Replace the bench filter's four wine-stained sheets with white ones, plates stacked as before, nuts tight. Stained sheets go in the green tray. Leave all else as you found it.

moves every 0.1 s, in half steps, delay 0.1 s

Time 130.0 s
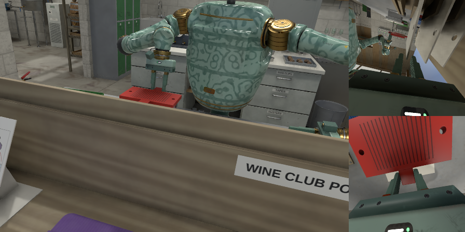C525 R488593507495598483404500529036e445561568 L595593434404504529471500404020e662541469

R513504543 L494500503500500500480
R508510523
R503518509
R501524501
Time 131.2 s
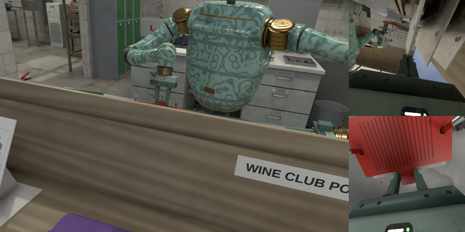C525 R491614517495599484404499528038e450577581 L593593435404504528472500404003e662541469

hold
R501500501
L500496500
L500486500
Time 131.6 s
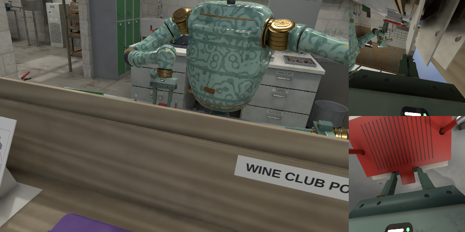C525 R491615516495598484404500528055e451577581 L593593435404504528472500404003e662541469

R500496503 L500470500
R501482504 L501456501
R501462507 L501446501
R500438506 L500454500
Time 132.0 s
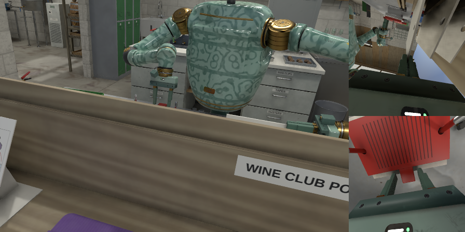C525 R491611517495598483404500528055e449575580 L593585435404504528472500404003e666538472

R500420500 L497466503
R502414479 L488480514494500503500
R506424453 L479490528487498504500
R510452425e517468427 L463494545477498508500
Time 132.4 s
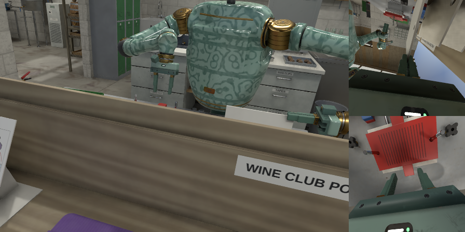C525 R492595513495598483404500528055e445561570 L590580437404504528472496404003e669535476

R512482407e536496425 L450496561470500509500
R512496396e546508427 L440496570467502509500
R511500394e553508428 L437498573466500510500
R513502394e557510433 L437502573464500512500
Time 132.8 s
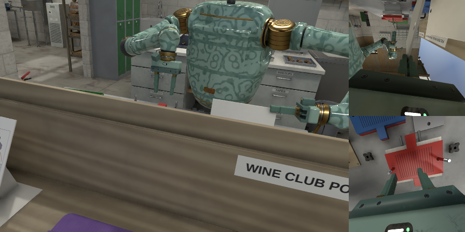C525 R494593492495599484404500528055e454561554 L579580451404504526474472408003e672534479

R515504396497502500500e563510433 L438504572463500510500
R516508397 L438506569464500509500
R518510396 L435510569466500510500
R517510402 L437512567464502512500
